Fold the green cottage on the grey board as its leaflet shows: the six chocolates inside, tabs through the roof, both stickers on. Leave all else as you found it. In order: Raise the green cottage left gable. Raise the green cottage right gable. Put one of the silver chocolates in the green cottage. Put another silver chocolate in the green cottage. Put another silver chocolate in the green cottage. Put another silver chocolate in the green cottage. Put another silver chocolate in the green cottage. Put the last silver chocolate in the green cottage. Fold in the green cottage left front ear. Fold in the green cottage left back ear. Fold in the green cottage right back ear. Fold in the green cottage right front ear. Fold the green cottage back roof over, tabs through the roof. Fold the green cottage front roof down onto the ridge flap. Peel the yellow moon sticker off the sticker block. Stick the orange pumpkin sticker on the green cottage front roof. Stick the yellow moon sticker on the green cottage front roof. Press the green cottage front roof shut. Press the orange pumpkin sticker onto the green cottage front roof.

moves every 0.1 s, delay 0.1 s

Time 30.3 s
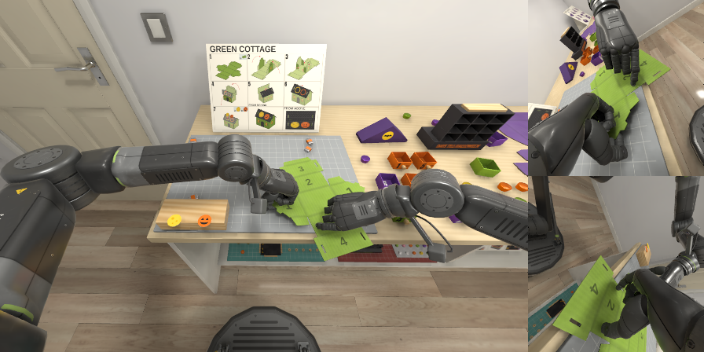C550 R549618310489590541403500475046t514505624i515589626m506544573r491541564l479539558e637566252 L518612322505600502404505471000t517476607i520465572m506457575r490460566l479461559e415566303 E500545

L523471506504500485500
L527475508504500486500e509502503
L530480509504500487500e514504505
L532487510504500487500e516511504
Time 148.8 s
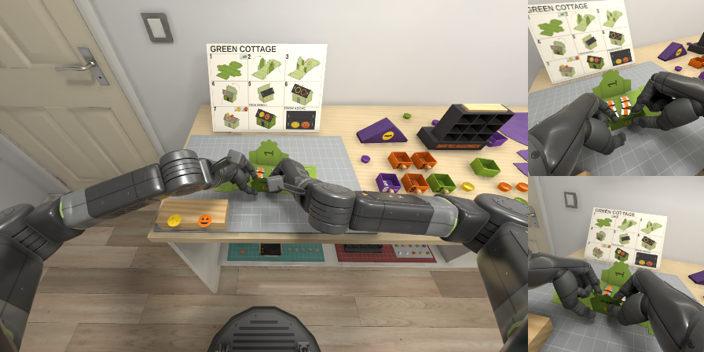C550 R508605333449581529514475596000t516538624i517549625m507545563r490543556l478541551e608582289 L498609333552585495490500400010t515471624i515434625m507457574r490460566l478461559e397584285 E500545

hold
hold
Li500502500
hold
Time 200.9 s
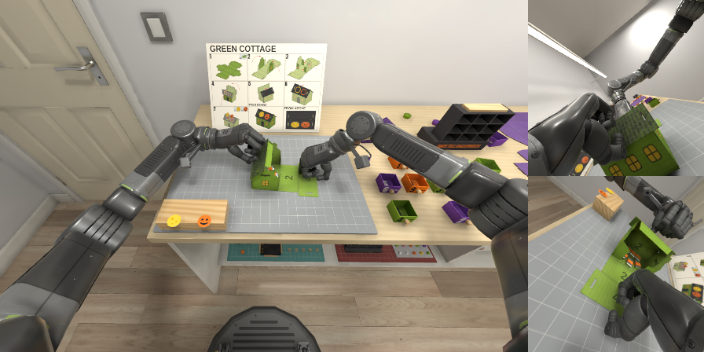C550 R541623349503600499401503510001t517523607i520535572m506543575r490540567l479539560e610574289 L503600353578562492438578506000t516475606i520465572m506457575r490460566l479461560e420596292 E500545

R498492499501499505500
R498486500501500510500
R497481500502500515500
R496480499502500518500e508505490
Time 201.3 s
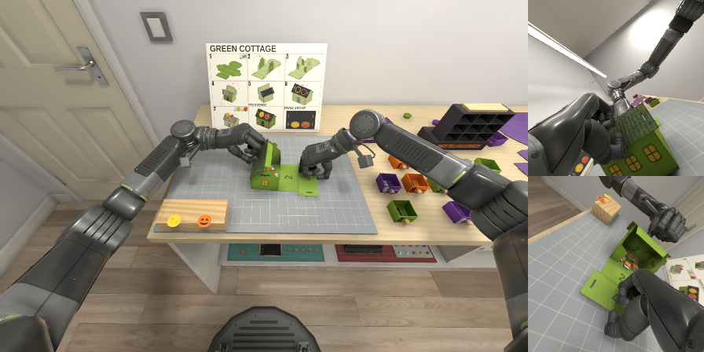C550 R540619349494600500401494509001t517523607i520535572m506543575r490540567l479539560e613575287 L503599353578562492438578506000t516475606i520465572m506457575r490460566l479461560e420596292 E500545

R494480499502500519500
R492480500502500519500
R490481500501500520500
R487480500501500518500 L500500499500500499500
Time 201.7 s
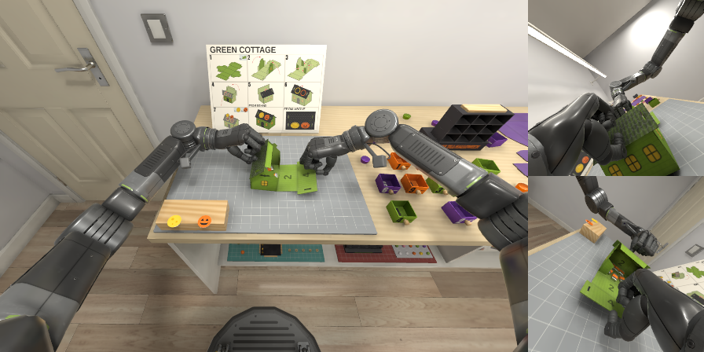C550 R537612350468595503406468509001t517523607i520535572m506543575r490540567l479539560e615579283 L503600353578562492438578506000t516475606i520465572m506457575r490460566l479461560e420596292 E500545

R485480501501500515500
R482480501502500512500
R481480501501500509500
R480481500501500506500
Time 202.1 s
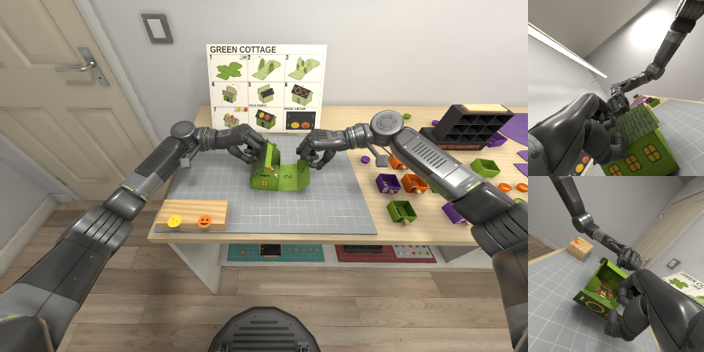C550 R529603351449586505414449508000t517524607i520535572m506543575r490540567l479539560e613583284 L503600353578562492439579506000t516475606i520465572m506457575r490460566l479461560e420596292 E500545

R478482501500500505500
R478485501500500505500e492499509
R477486501501500506500
R476488501501500507500
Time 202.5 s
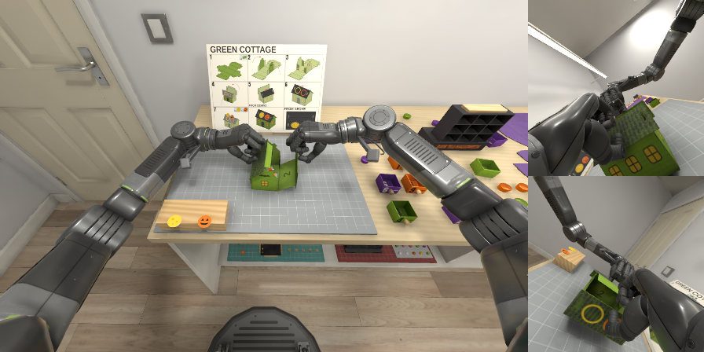C550 R522597351444583505418444508000t517524607i520535572m506543575r490540567l479539560e610582287 L503600353578562492439579506000t516475606i520465572m506457575r490460566l479461560e420596292 E500545

R475490501501500507500
R478495501501500508500
R485497500501501512500
R493500500501501513500
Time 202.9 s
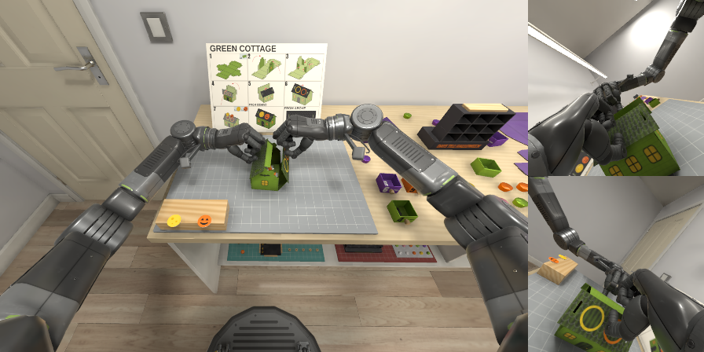C550 R512593352435576506425435507000t517524606i520535572m506543575r490540567l479539560e605587288 L503599353578562492439579506000t516475606i520465572m506457575r490460566l479461560e420596292 E500545

R499501499501500512500
R502501499501500509500
hold
hold
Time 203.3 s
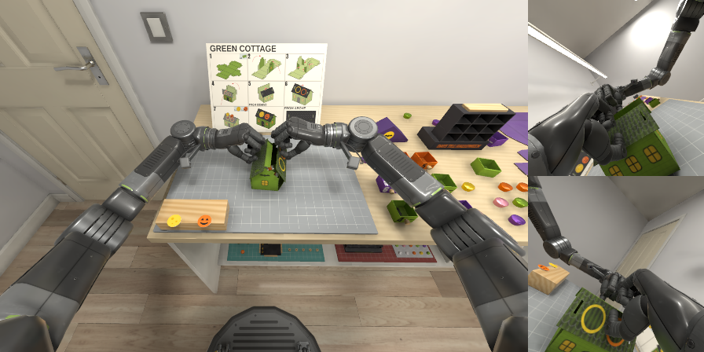C550 R511593352424565507435424506000t517524606i520535572m506543575r490540567l479539560e603593285 L503599353578562492439579506000t516475606i520465572m506457575r490460566l479461560e420596292 E500545

hold
hold
R500505499501500502500
R501511499501501505500 L499500499
